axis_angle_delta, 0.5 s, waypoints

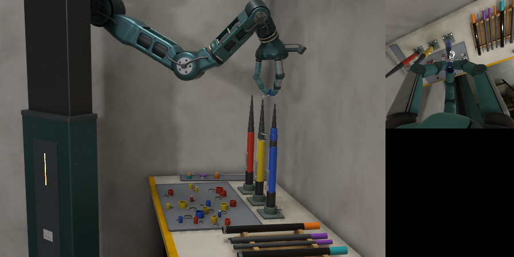R 303 -507 408, 1 -6 -100, -100 9 -2, 14, tips 0 -15 151, 13 7 152, -14 8 152. Base. Camera -1062 -1232 548, 79 59 -17, 61 -80 1

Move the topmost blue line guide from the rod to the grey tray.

position: -6.2 6.0 -16.9; rotation: -0.90 -0.14 -0.40 9.7; gripper: 0.0; thumb: 0.0 0.7 -0.3; index: -1.0 -0.5 -0.5; middle: 1.0 -0.5 -0.5
base: 0.0 0.0 0.0
